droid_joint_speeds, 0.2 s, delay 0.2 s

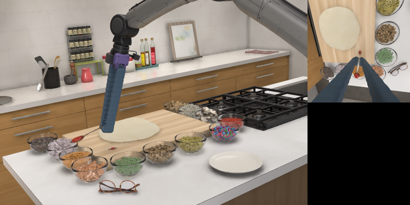R joints -21 48 64 9 54 -65, 917 399 150, 18 20 -96, -98 17 -14, 5. Torso joints 228. Camera -401 1040 602, 81 -54 -25, -57 -82 -7

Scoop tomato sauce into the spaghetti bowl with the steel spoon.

[-0.29, 0.10, -0.27, -0.74, 0.30, 0.31, 1.00, 0.000]
